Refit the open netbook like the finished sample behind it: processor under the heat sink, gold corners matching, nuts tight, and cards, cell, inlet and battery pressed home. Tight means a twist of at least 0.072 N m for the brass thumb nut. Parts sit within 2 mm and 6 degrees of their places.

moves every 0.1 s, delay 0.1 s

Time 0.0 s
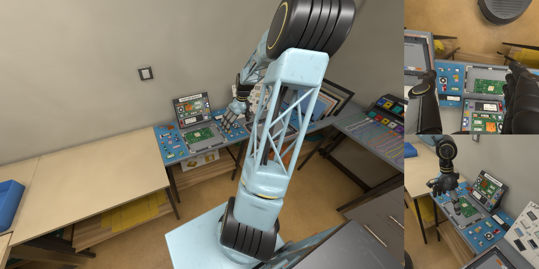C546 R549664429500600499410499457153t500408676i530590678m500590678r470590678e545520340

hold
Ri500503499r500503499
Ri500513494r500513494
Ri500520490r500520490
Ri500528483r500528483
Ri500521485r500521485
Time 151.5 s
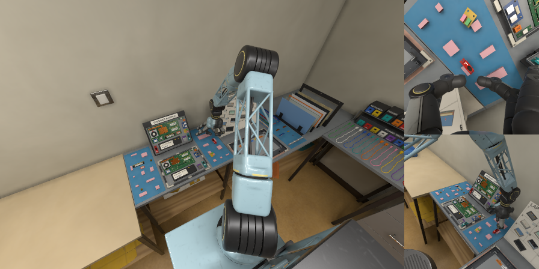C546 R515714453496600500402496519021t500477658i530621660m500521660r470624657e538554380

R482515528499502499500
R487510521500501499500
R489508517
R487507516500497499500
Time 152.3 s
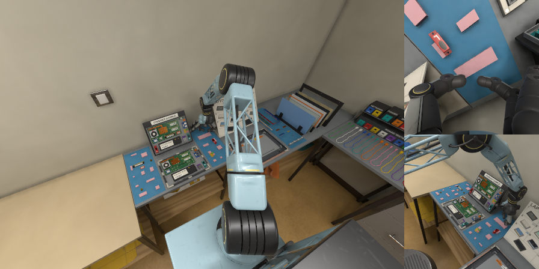C546 R502723471500600497401500513021t500477658i530621660m500521660r470624657e528573392

R495502513500489500500
R499496514501484499500
R500491516501479499500
R502487519501476499500
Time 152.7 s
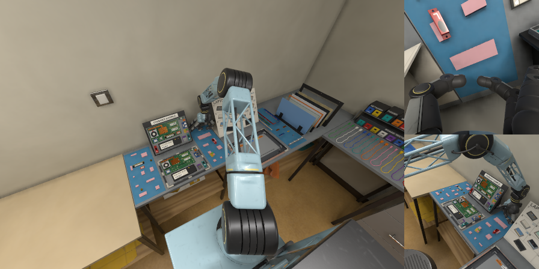C546 R501723477501600498400501492021t500477658i530621660m500521660r470624657e527579394

R502486520502474499500
R499490514502475500500
R496496507501478501500
R493502502500480501500
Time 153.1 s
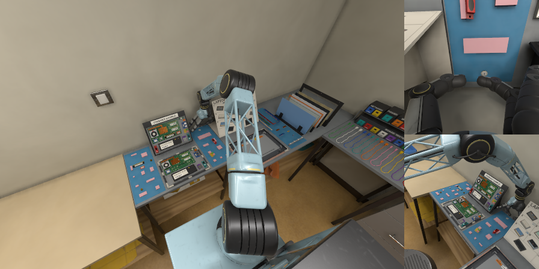C546 R501718484502600500410502456021t500477658i530621660m500521660r470624657e531581395

R491507499501480502500
R488515497502479504500
R487521496501478505500
R489521497501479505500
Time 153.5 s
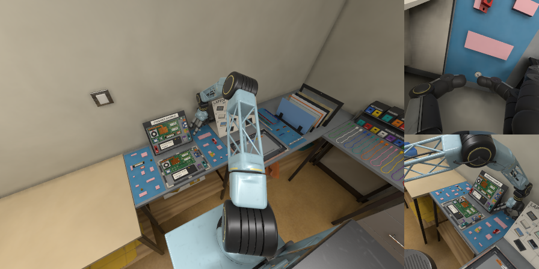C546 R496723484497600501429499430021t500477658i530621660m500521660r470624657e534584396

R490518497501483504500
R493512498501488503500
R496508499501492502500
R498503500
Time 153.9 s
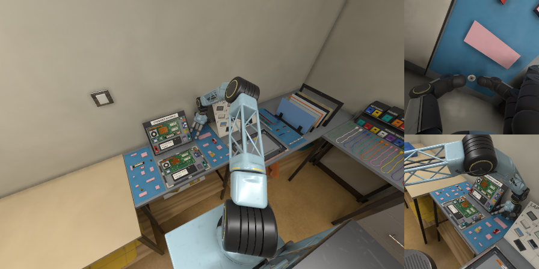C546 R492730483492600501447497415021t500477658i530621660m500521660r470624657e538591398

hold
R500500499
hold
R500500500500500501500
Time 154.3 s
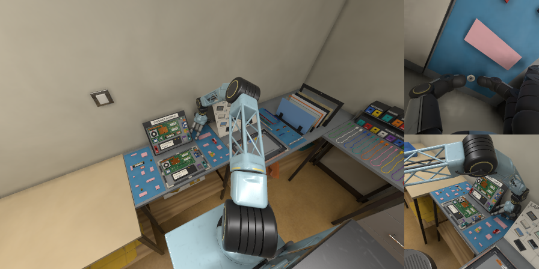C546 R492730482491600502449497414021t500477658i530621660m500521660r470624657e539592398

R497502501500498501500
R496504502500497500500
R496506502500497500500
R497506501
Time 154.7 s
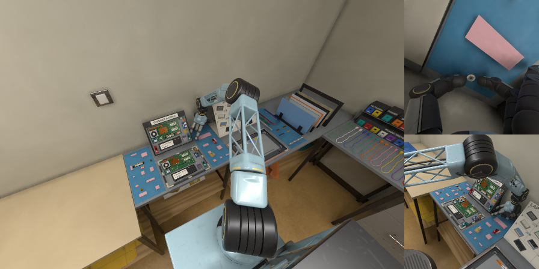C546 R491731483491600501451497413021t500477658i530621660m500521660r470624657e539593399

R499504500
hold
hold
hold
Rt500502500i500504497m500498500
